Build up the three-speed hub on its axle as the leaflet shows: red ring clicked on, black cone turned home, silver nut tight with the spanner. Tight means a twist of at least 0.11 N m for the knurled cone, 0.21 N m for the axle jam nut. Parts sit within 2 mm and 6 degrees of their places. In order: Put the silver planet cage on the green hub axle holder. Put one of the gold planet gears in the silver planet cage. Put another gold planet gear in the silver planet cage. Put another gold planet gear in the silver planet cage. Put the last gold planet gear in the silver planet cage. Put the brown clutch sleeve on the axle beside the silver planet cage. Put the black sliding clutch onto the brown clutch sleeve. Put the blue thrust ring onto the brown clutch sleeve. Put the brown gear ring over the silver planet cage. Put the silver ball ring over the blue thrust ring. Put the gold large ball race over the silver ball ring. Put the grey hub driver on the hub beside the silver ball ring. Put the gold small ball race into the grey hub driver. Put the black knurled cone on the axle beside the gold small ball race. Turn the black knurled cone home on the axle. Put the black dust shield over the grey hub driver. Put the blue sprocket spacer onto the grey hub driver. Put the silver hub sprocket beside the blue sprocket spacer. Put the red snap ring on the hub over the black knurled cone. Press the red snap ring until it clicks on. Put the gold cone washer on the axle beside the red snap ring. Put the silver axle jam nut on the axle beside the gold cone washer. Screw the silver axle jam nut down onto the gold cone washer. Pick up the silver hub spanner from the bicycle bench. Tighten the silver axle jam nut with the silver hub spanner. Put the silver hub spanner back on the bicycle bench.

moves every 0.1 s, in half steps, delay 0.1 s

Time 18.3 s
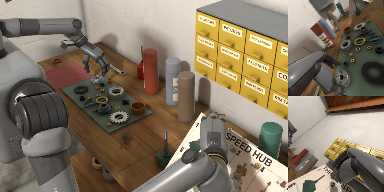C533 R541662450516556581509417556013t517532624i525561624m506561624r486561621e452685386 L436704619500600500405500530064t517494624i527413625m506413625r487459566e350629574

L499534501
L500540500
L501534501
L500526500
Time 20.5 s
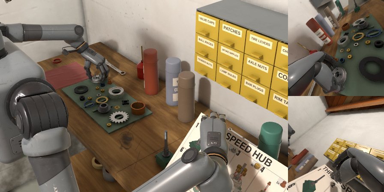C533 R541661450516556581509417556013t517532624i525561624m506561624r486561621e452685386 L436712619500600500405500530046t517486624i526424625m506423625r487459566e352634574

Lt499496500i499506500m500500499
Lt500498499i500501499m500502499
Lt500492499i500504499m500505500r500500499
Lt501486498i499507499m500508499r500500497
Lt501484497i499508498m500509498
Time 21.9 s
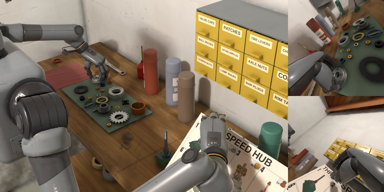C533 R541662450516556581509417556013t517532624i525561624m506561624r486561621e452685386 L436712619500600500405500530040t517482623i526427624m506425625r487458558e352634574

hold
hold
L499490499e500488503
L499480499
L500466500
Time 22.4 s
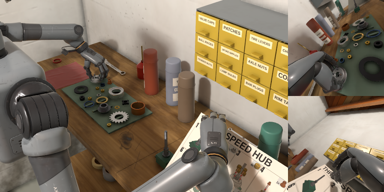C533 R541661450516556581509417556013t517532624i525561624m506561624r486561621e452684386 L436711619500600500405500530038t517482623i526427624m506428624r486458556e352633574

L501458499t502487498i499508499m500505499
L504444493t502485498i499509499
L508440483t502484497m500506498
L520446463i499510498m500506498
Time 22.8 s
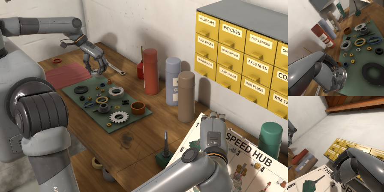C533 R541662450516556581509417556013t517532624i525561624m506561624r486561621e452684386 L436701618500600500405500530038t517482624i526427625m506428624r486458556e349628574

L532458442
L544472422
L549480408e497476500
L552482402
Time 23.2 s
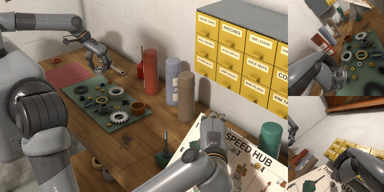C533 R541661450516556581509417556013t517532624i525561624m506561624r486561621e452684386 L444693604499600500405499530038t517482623i526427625m506428624r486458556e346622573

L552482405
L552484405
L553482404
L552482402499500499500
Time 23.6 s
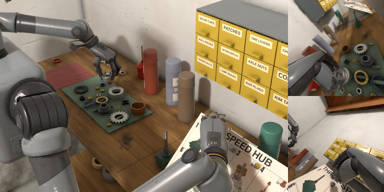C533 R541661450516556581509417556013t517532624i525561624m506561624r486561621e452684386 L455690583499600501405499530038t517482623i526427625m506428624r486458556e348620574

L553482404
L552484405
L552482405
L551482404
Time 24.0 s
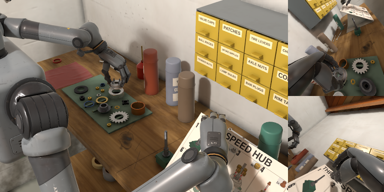C533 R541661450516556581509417556013t517532624i525561624m506561624r486561621e452684386 L466686561499600500405499530038t517482623i526427625m506428624r486458556e354626576

L552482402e562534508
L553482404
L553482404
L551482404
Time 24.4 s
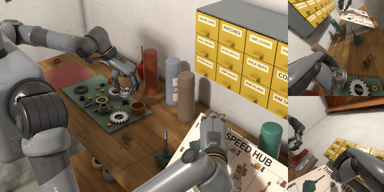C533 R541661450516556581509417556013t517532624i525561624m506561624r486561621e452685386 L477683540500600500404500530038t517482623i526427625m506428624r486458556e367634577

L551484404
L552484405
L552482405
L552482405
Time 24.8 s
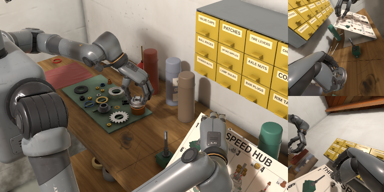C533 R541661450516556581509417556013t517532624i525561624m506561624r486561621e452685386 L489679519499600500404499530038t517482623i526427625m506428624r486458556e387642574

L552482402
L551484404
L549486405
L548488412
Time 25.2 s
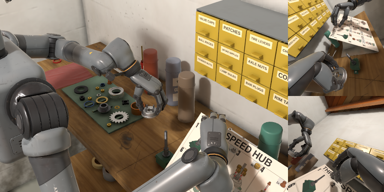C533 R541662450516556581509417556013t517532624i525561624m506561624r486561621e452685386 L500676497499600500405499530038t518482623i526427625m506428624r486458556e408645566

L545492418e571492452
L537496429
L531500443
L518508465
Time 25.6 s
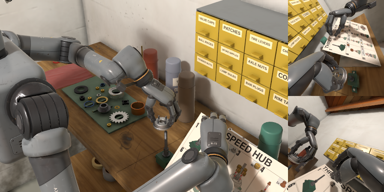C533 R541662450516556581509417556013t517532624i525561624m506561624r486561621e452685386 L509675480499600501405499530038t518482623i526427625m506428624r486458556e424644554

L508512483
L501508496
L499502501
hold
